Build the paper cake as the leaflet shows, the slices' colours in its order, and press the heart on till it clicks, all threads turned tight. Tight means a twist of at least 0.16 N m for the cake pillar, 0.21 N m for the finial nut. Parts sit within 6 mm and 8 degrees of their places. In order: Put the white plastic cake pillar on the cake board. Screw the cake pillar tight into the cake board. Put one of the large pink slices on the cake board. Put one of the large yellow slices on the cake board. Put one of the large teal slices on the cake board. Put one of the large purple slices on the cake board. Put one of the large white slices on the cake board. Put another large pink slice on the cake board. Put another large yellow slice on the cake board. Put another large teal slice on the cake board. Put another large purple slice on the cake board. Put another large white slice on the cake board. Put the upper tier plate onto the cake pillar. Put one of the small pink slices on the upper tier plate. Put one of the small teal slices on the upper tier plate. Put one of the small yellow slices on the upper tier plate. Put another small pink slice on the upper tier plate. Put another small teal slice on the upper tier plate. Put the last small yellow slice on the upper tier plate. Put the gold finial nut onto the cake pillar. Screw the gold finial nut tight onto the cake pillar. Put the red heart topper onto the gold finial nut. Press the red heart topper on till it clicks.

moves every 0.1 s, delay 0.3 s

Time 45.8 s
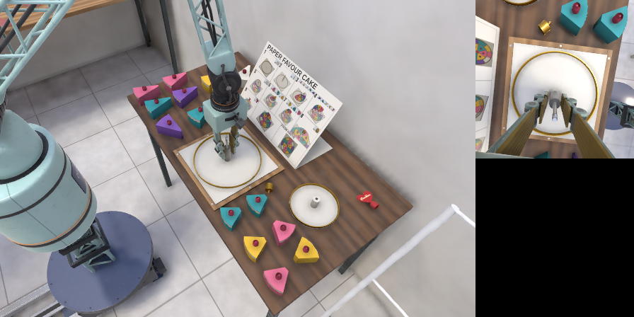C554 R491727425500600500425500434034e461528416

R500500500500460500500
R500500500500460500500
R500500500500460500500
R500500500500460500500
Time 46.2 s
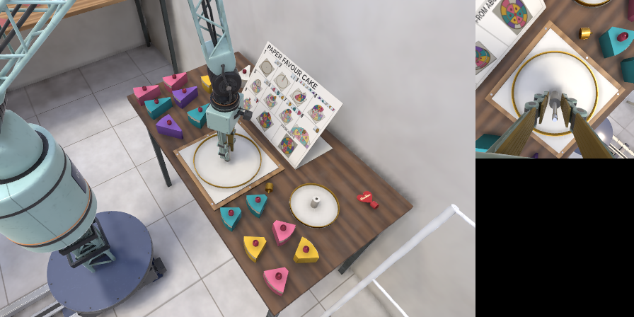C554 R491727425500600500475500403034e461528416

R500500500500461500500
R500500500500465500500
R500500500500473500500
R500500500500482499466
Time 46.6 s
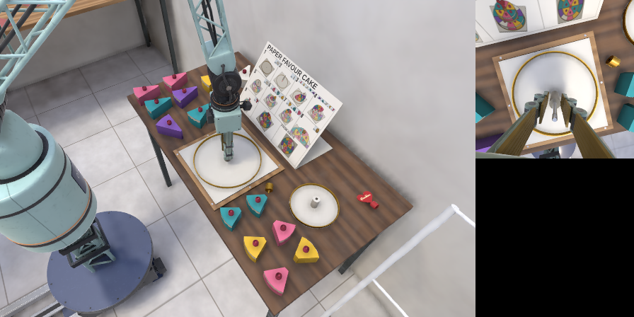C554 R491727425500600500534500406034e461528416

hold
hold
hold
hold
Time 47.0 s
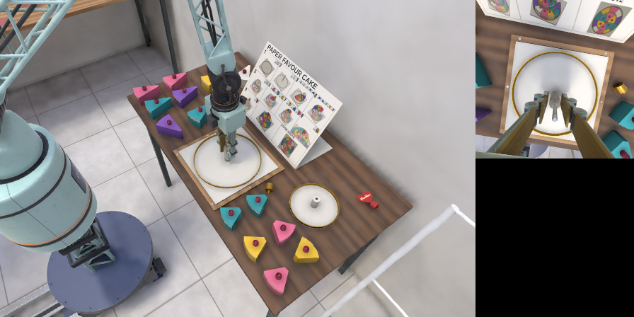C554 R491727425500600500560500420028e461528416

hold
hold
hold
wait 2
R500501500
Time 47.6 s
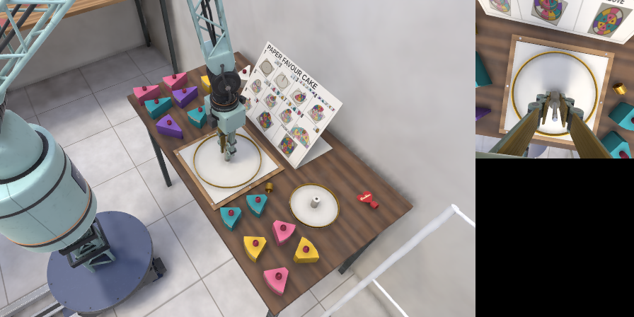C554 R491727425501600500559500419023e461528416

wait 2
R500502500500508501500
R501503500500517501500
R500503500500528500500
R500503500500537500500
R500503500500541500500
R500503500500541500500
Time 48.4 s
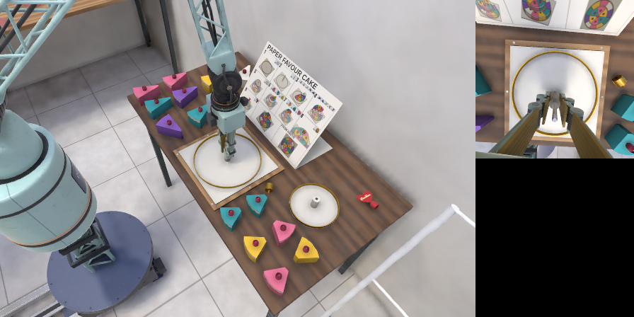C554 R491727425500600500539500408023e461528417

R500503500500541500500
R500503500500542500500
R500503500500542500500
R500503500500542500500
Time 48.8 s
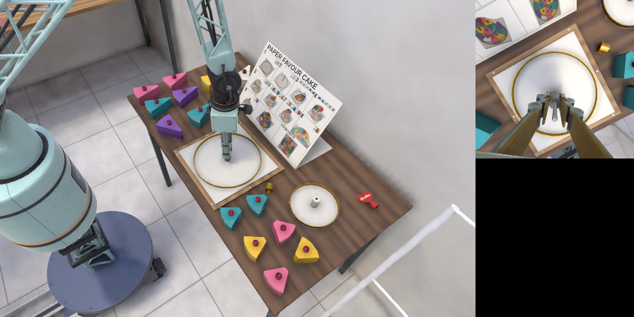C554 R491727425500600500479500402023e461528417

R500502500500542500500
R500502500500541500500
R501502500500541500500
R500502500500542500500
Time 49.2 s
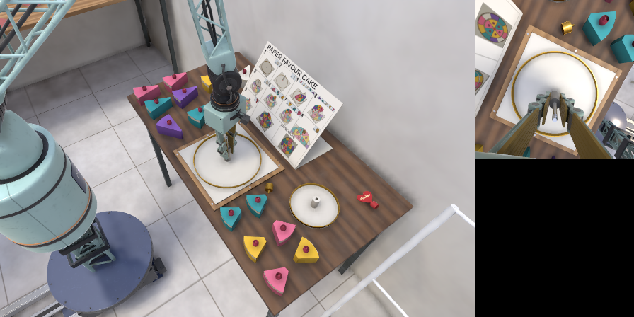C554 R491727425500600500427500432023e461528417

R501502500500543500500
R500502500500543500500
R500502500500543500500
R501501501500543500500
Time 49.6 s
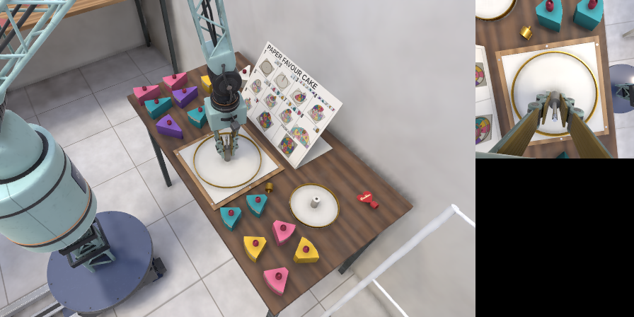C554 R491727425500600500401500485024e462528417

R501501500500542500500
R501501500500540499500
R500501500500536499500
R500501500500531500500
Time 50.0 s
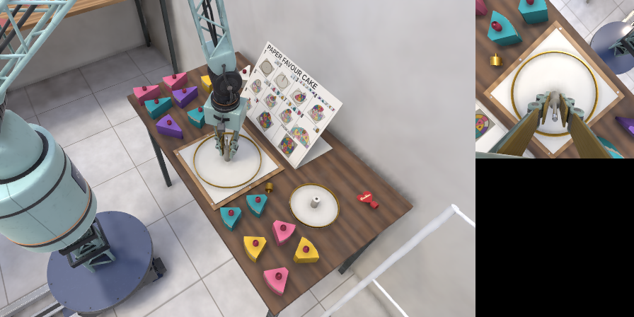C554 R491727425499600500410499544024e462529417

R500501500500526501500
R500501500500520500500
R500500500500514499500
R500500500500509499500
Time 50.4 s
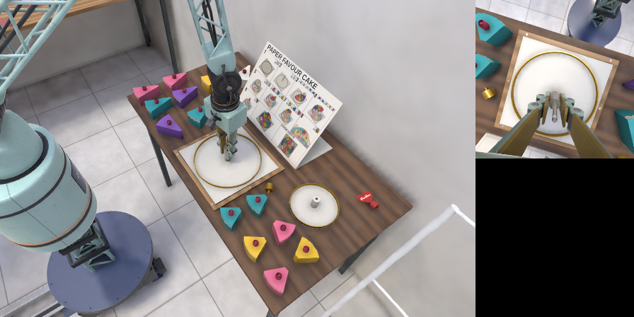C554 R491727425499600500438500579024e462529417

hold
R500500500500502501500
hold
hold
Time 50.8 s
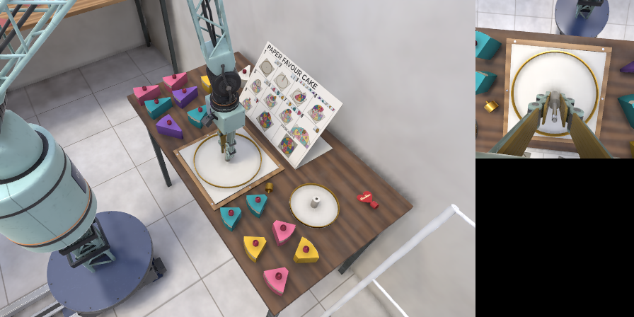C554 R491727425500600500449500586023e462529417

R500500500500501500514
hold
hold
hold
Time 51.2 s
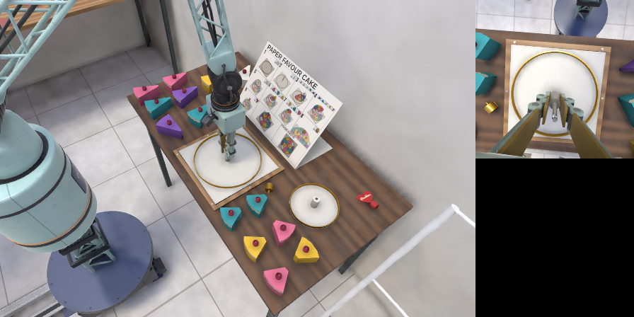C554 R491727425500600500450500586023e462529417

hold
hold
hold
hold
